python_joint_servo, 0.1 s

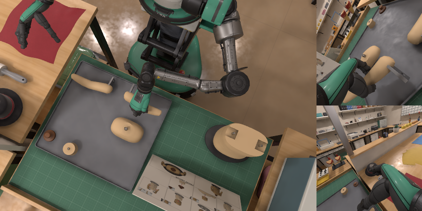R joints 132 85 -81 129 70 -84 114, 499 -297 360, 60 43 -67, 57 -82 -1, 96, tips 15 -12 123, 21 106 124, 4 106 125, -13 107 122, -28 104 102. L joints 90 39 -81 117 47 -91 60, 506 78 67, -3 23 -97, -98 19 7, 30, tips 15 -24 124, 23 -69 126, 6 -68 125, -10 -41 58, -22 -41 53. Torso joints 179. Base. Camera 683 234 1187, -18 -8 -98, -42 91 0
right.servo_j([2.296, 1.477, -1.414, 2.256, 1.227, -1.465, 1.992])
right.gripper.move(0.096)
right.move_thumb(0.015, -0.012, 0.123)
right.move_index(0.021, 0.106, 0.124)
right.move_middle(0.004, 0.106, 0.125)
right.move_ring(-0.013, 0.107, 0.122)
right.move_little(-0.028, 0.104, 0.102)
left.servo_j([1.564, 0.672, -1.412, 2.040, 0.826, -1.590, 1.042])
left.gripper.move(0.030)
left.move_thumb(0.015, -0.024, 0.124)
left.move_index(0.023, -0.069, 0.126)
left.move_middle(0.006, -0.068, 0.125)
left.move_ring(-0.010, -0.041, 0.058)
left.move_little(-0.022, -0.041, 0.053)
torso.move(0.179)
base.move(0.000, 0.000, 0.000)

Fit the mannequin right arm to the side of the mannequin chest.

left.servo_j([1.576, 0.670, -1.398, 2.036, 0.845, -1.603, 1.031])
left.gripper.move(0.016)
left.move_thumb(0.019, -0.057, 0.111)
left.move_index(0.021, -0.051, 0.120)
left.move_middle(0.006, -0.054, 0.119)
left.move_ring(-0.010, -0.041, 0.057)
left.move_little(-0.022, -0.042, 0.051)
